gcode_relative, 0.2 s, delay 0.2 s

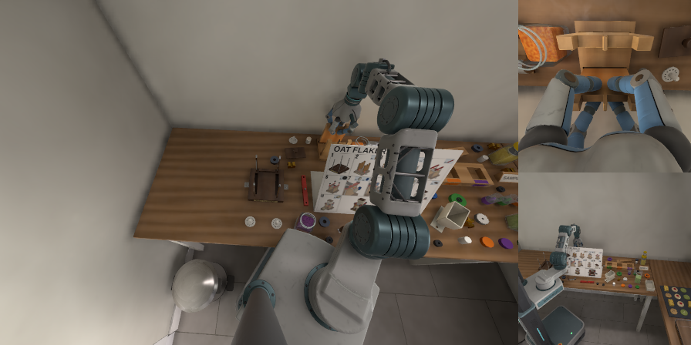R 655 228 112, 1 0 -100, 22 98 1, 20, tips 0 -19 156, 19 0 156, 0 20 156, -20 0 156. Base. Head 34 62. Camera -6 199 758, 39 26 -88, 56 -83 0

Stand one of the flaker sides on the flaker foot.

G91 G1 X-14.5 Y4.1 Z36.0 A0.1 B-0.1 C7.1 S5.1
